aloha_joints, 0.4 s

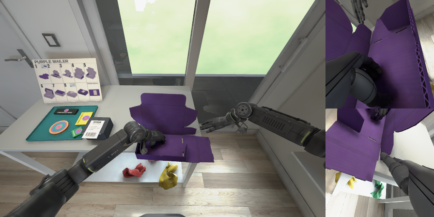R joints 64 59 -83 84 101 -55 -50, 506 -294 849, -10 -13 -99, 39 90 -16, 24, tips 48 87 63, 22 121 82, 4 126 89, -15 121 82, -33 103 72. L joints 29 27 -50 102 -133 63 169, 458 27 815, 0 1 -100, -48 88 1, 43, tips 12 -12 104, 17 -68 105, 3 -68 105, -11 -71 102, -23 -72 92. Torso joints 743. Base. Head 0 45. Camera 131 -2 1416, 71 0 -71, 0 -100 0
[0.510, 0.480, -0.878, 1.785, -2.328, 1.107, 2.943, 0.54, 0.012, -0.012, 0.104, 0.017, -0.068, 0.105, 0.003, -0.068, 0.105, -0.011, -0.071, 0.102, -0.023, -0.072, 0.092, 1.121, 1.033, -1.450, 1.473, 1.769, -0.966, -0.867, 0.30, 0.048, 0.087, 0.063, 0.022, 0.121, 0.082, 0.004, 0.126, 0.089, -0.015, 0.121, 0.082, -0.033, 0.103, 0.072, 0.743, 0.000, 0.000, 0.000, -0.001, 0.785]

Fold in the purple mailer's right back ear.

[0.504, 0.475, -0.888, 1.766, -2.336, 1.105, 2.938, 0.58, 0.012, -0.010, 0.104, 0.017, -0.069, 0.105, 0.003, -0.068, 0.106, -0.011, -0.071, 0.102, -0.023, -0.072, 0.092, 1.079, 0.910, -1.440, 1.365, 1.825, -0.942, -0.835, 0.30, 0.048, 0.087, 0.063, 0.022, 0.121, 0.082, 0.004, 0.129, 0.085, -0.015, 0.121, 0.082, -0.033, 0.103, 0.072, 0.742, 0.000, 0.000, 0.000, -0.001, 0.784]
